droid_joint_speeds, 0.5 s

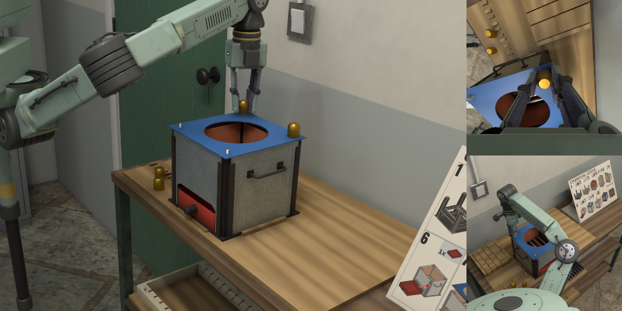R joints 43 119 -77 83 -61 105 -60, 729 50 221, 0 0 -100, 95 32 0, 25. Torso joints 606. Base. Camera 691 -1162 600, 1 92 -39, 100 0 4

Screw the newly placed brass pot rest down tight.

[0.00, -0.01, 0.01, 0.00, -0.01, 0.01, 2.05, 0.99, 0.000, 0.000, 0.000, 0.000]
